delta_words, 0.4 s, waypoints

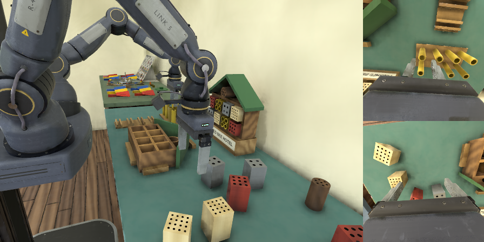R 36 265 456, 0 100 0, -37 0 93, 110. L -27 293 1047, 0 100 0, -38 0 93, 40. Base. Camera 1201, 2 35 94, 100 -4 0

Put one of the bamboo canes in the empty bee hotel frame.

R right 0 L right 1 down 38 near 4 tipaway 0 B500500500
